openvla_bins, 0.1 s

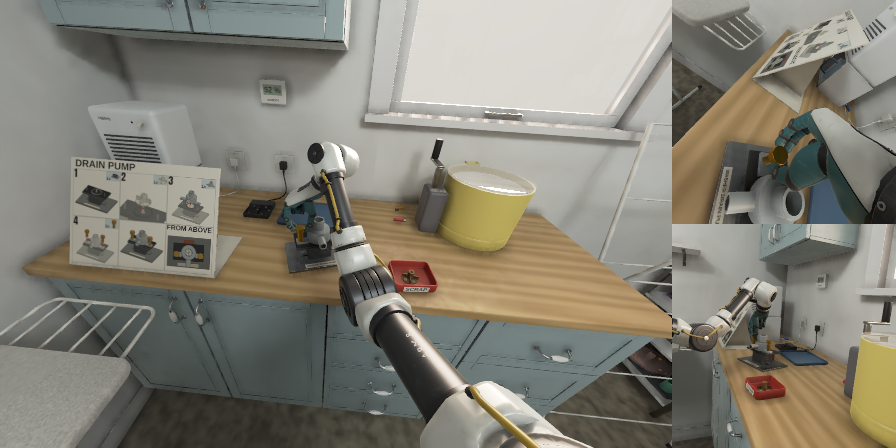R -103 7 671, -5 83 56, -99 -10 6, 23, tips 16 27 125, 24 65 125, 6 64 125, -10 40 66, -21 39 60. Base. Head -32 28. Camera 504, 5 -83 -55

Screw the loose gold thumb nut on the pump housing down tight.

128 128 128 126 162 151 14 129 132 126 127 125 127 128 126 127 128 128 128 128 128 128 128 128 128 128 128
